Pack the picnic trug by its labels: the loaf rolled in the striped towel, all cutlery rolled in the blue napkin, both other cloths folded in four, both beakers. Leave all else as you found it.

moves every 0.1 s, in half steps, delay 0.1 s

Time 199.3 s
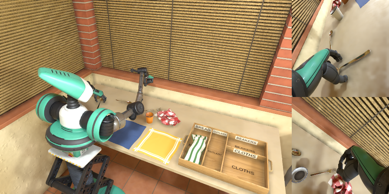C533 R502717624500600501544499590000t517540606i519552607m507544568r490542560l478541555e482708527 L388777660501599515400500507058t515490625i523416625m507417625r490460566l479461559e335729580

R500536500e502550511 L500496500e483542507
R500538500e504556511 Le482544509
R500540500e504560511 Le484544510
R500542500e504562511 Le486544512
R500542500e506562511 L500496500e488544512
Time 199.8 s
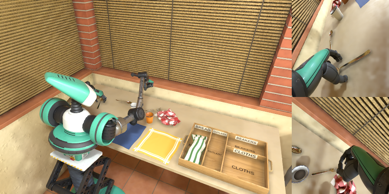C533 R502727625500600500544500590000t517540606i519552607m507544568r490542560l478541555e483719529 L388777660501599515400500507058t515490625i523416625m507417625r490460566l479461559e331738582

R500540500e506562511 L498498500e490544513
R500536498e504558513 Le492542513
R500532498e504552513 Le492536513
R500526498e504546511 L500498500e494530511
R498520500e503538509 L500502500e496526510
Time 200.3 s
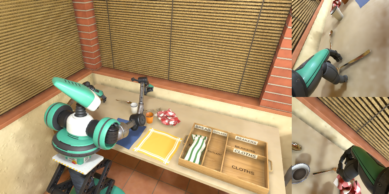C533 R502738624500600500544500590000t517540606i519552607m507544568r490542560l478541555e485737533 L388777660501599515400500507058t515490625i523416625m507417625r490460566l479461559e328750586

R498514498500500498500e501530508 Le499520508
R498508498e499520506
Re497510504 L500500498
hold
hold
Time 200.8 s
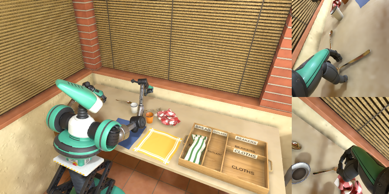C533 R502739624501600501544499590000t517540606i519552607m507544568r490542560l478541555e485742535 L388777660501599515400500507058t515490625i523416625m507417625r490460566l479461559e328754587

hold
R500502500
hold
Le486488502
Le471472504
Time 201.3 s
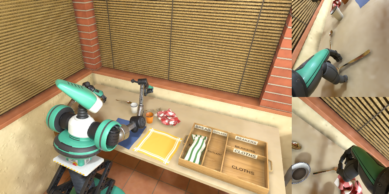C533 R502740624500600501544499590000t517540606i519552607m507544568r490542560l478541555e485742535 L388777660501599515400500507058t515490625i523416625m507417625r490460566l479461559e328754587

Le465462505
Le467458505
Le471458505
Le473458504
L500498500e477460504
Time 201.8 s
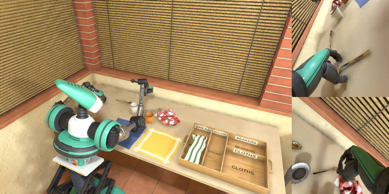C533 R502740624500600501544499590000t517540606i519552607m507544568r490542560l478541555e484741534 L388777660501599515400500507058t515490625i523416625m507417625r490460566l479461559e319742589

Le481460503
Le485460504
R500498498502500500500 Le488460502
Le489462502
Le491462503
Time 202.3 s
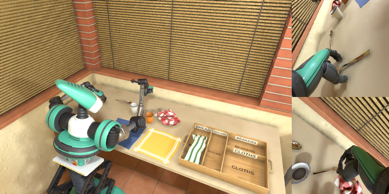C533 R502740624500600501544499590000t517540606i519552607m507544568r490542560l478541555e485742534 L388777660501599515400500507058t515490625i523416625m507417625r490460566l479461559e316734590

Le494464501
Le496464501
Le498464502
Le502470502
hold
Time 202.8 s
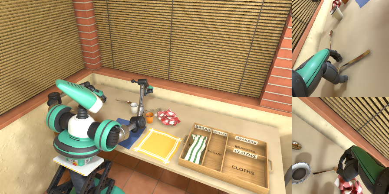C533 R502740624500600501544499590000t517540606i519552607m507544568r490542560l478541555e485742534 L388777659501599515400500507058t515490625i523416625m507417625r490460566l479461559e315724590

L500498500
hold
L500500500502500500500
hold
R500498500e511494498
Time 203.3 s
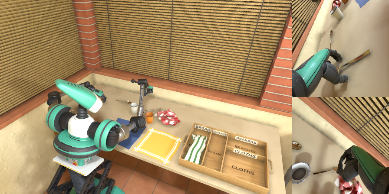C533 R502740624500600501544499590000t517540606i519552607m507544568r490542560l478541555e485742534 L388777660501599515400500507058t515490625i523416625m507417625r490460566l479461559e315722590

Re528484486
R500498500e542474478
Re545468475 L500498500
Re543466474
Re541462474
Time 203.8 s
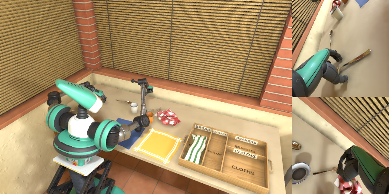C533 R502740624501600501544499590000t517540606i519552607m507544568r490542560l478541555e494735529 L388777660501599516400500507058t515490625i523416625m507417625r490460566l479461559e315722590

R498498500e536458475
Re532456477
Re528454478
Re524452479
Re517456480
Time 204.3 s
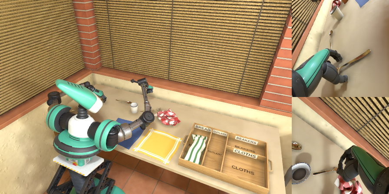C533 R501740624501600501544499590000t517540606i519552607m507544568r490542560l478541555e502724523 L388777660501599516400500507058t515490625i523416625m507417625r490460566l479461559e314722590

hold
hold
hold
R500498500
hold
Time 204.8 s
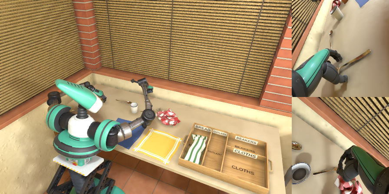C533 R502740624500600501544499590000t517540606i519552607m507544568r490542560l478541555e503721522 L388777660501599516400500507058t515490625i523416625m507417625r490460566l479461559e315722590

L500498502498500500500
L501498508496500501500
L504500515494502501500i500501500
L503500519492504501500
L505498521490504500500
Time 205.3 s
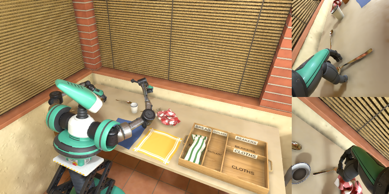C533 R502740624500600501544499590000t517540606i519552607m507544568r490542560l478541555e503721522 L388777662501599511400500509058t515490625i523417625m507417625r490460566l479461559e320722592

L504496523490504500500
L504496523489504502500t500499500m500501500
L505498521489504502500
L505498519492504501500
L504498515494502501500
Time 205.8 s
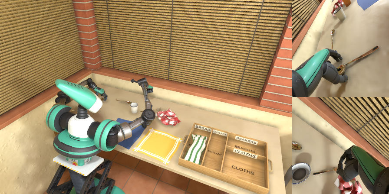C533 R502740624500600501544499590000t517540606i519552607m507544568r490542560l478541555e503721522 L389777667500600502401500512057t515489625i523417625m507417625r490460566l479461559e332723596

L502498511
hold
hold
L498500500500500500500
hold
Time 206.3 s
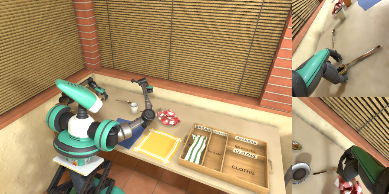C533 R502740624500600501544499590000t517540606i519552607m507544568r490542560l478541555e503721522 L389777669500600500401500512057t515489625i523417625m507418625r490460566l479461559e340723597

hold
Lt500496500i500505500m500505500
L500498498
Lt500496500i500505500m500505500
L500498500t500496500i500505500m500505500
Lt500496500i500505500m500505500
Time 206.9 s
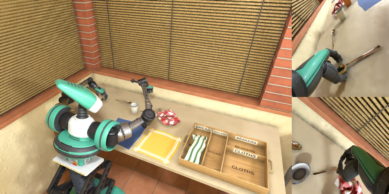C533 R502740624500600501544499590000t517540606i519552607m507544568r490542560l478541555e503721522 L389777669500600500401500512048t515485625i523422625m507422625r490460566l479461559e340723597

Lt500496500i500505500m500505500
Lt500495500i500505500m500505500
Lt500495500i500505500m500505500
Lt500495500i500505500m500505500
Lt500495500i500505500m500505500
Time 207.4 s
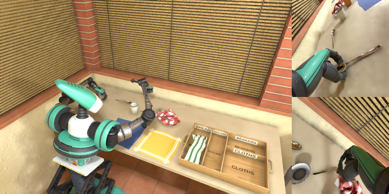C533 R502740624500600501544499590000t517540606i519552607m507544568r490542560l478541555e503721522 L389777669500600500401500512035t515479625i523430625m506430625r490460566l479461559e340723597

Lt500499500i500505500m499500500
Li500505500
Li500505500m500499500
Li500505500
Li500505500
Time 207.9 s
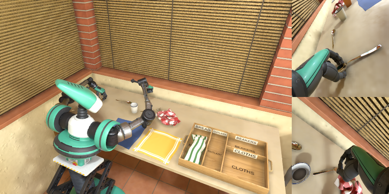C533 R502740624500600501544499590000t517540606i519552607m507544568r490542560l478541555e503721522 L389777669500600500401500512028t515477625i523437626m506431625r490460566l479461559e340723597

Lt500497499i500501499m500501499
Lt500492499i500502499m500504499r500500499l500499499
Lt501489498i500503499m500505499r500500497l500500498
Lt501490498m500504499l500500497
Lt500492498i499504499m500504499r500500497l501500497
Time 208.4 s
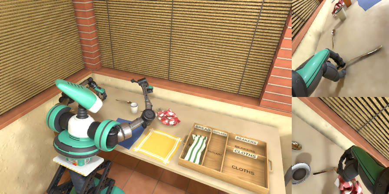C533 R502740624500600501544499590000t517540606i519552607m507544568r490542560l478541555e503721522 L389777669500600500401500512018t515471624i524441625m506435625r490460565l479461558e340723597

Lt500496499r500500497
Lt499501501i500501500m500500501l501499498
Lt500503501m500499501r500499498l500499498
hold
Lr499499499
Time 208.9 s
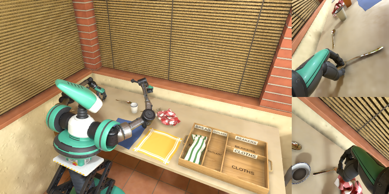C533 R502740624500600501544499590000t517540606i519552607m507544568r490542560l478541555e503721522 L389777669500600500401500512013t515468624i523443625m506437625r491460560l479460554e340723597

L500498500t500498500i500502500m500501500
L500492500
L500486498500502500500
L500484498t500498500i500502500m500502500l500500501
L500484500t500497499m500502499r500499500l500499500
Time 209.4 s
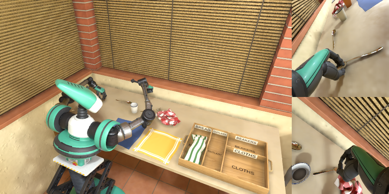C533 R502740624500600501544499590000t517540606i519552607m507544568r490542560l478541555e503721522 L389775669500600500401500513010t516467624i523445625m506438625r490459560l479460554e340723597

L500488500t499498501i500502501m500503501r500501506l500501506
Lt499498501i500503501m500504501
Lt500498501i500503500
Lt500496500m500506499r500500502
Lt500495500m500506500
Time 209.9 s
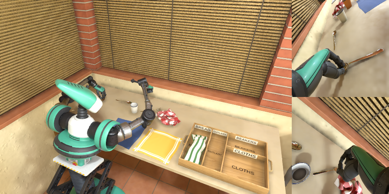C533 R502740624500600501544499590000t517540606i519552607m507544568r490542560l478541555e503721522 L390773669500600500401500513004t515464624i524448626m506442626r490460565l478461560e340722597

L500498498t500502500i500491500m500498500
L499496492t500505500m500494500
L496492485t500502500i500496500m500497500
L494488477t500505500i500495500m500495500
L494486473t500503500m500497500
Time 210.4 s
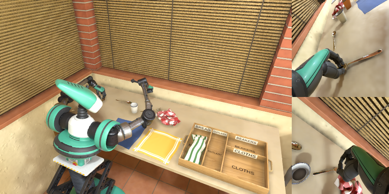C533 R502740624500600501544499590000t517540606i519552607m507544568r490542560l478541555e503721522 L389772667500600500401500513007t515464624i523442625m506442625r490460566l479461560e334722597

L495484471t500505500i500495500m500495500
L496486473t500502500i500498500m500498500
L495488479t500503500i500497500m500497500
L496492485
L499494492
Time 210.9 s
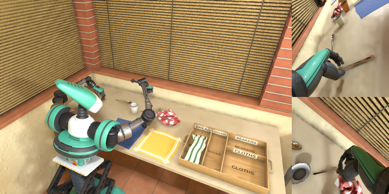C533 R502740624500600501544499590000t517540606i519552607m507544568r490542560l478541555e503721522 L388769661500600500401500513018t515469624i523437625m506437625r490460566l479461560e325721594

hold
hold
hold
Lt500502500i500497501m500501499
Lt500511502i499486503m499510492
Lt500526502i497472502m499521474
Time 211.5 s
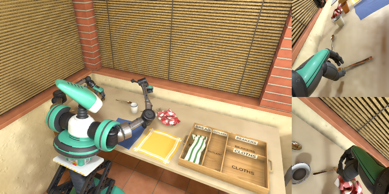C533 R502740624500600501544499590000t517540606i519552607m507544568r490542560l478541555e503721522 L388769660500600500401500513024t515473625i523431627m506439623r490460566l479461560e324721594

Lt500533500i494468499m500520459
Lt501531497i495473496m501510463
Li495485496m501500477
Li497494498m500498490
Lt500503499
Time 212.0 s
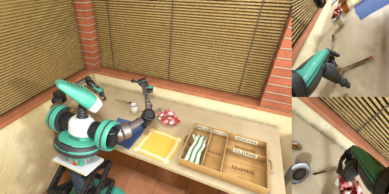C533 R502740624500600501544499590000t517540606i519552607m507544568r490542560l478541555e503721522 L388769660500600500401500513071t516511623i516395624m506457576r490460566l479461560e324721594

Lt499498501i499500500m500500498
Lt499489501i499506501
Lt500485501i500511502
Li500511501
Li500512495
